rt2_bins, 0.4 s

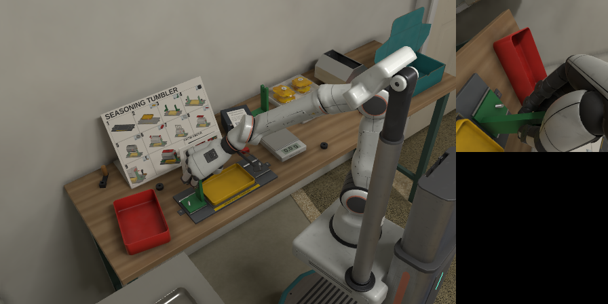R 534 271 112, 51 -2 -86, 18 98 9, 7, tips 22 51 176, 34 79 179, 9 80 178, -14 61 79, -31 60 72. Base. Camera -387 925 1218, 57 -50 -66, -70 -71 -7

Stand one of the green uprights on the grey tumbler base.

0 128 128 128 128 128 128 229 128 125 128 128 131 127 129 132 128 128 128 128 128 128 128 128 128 128
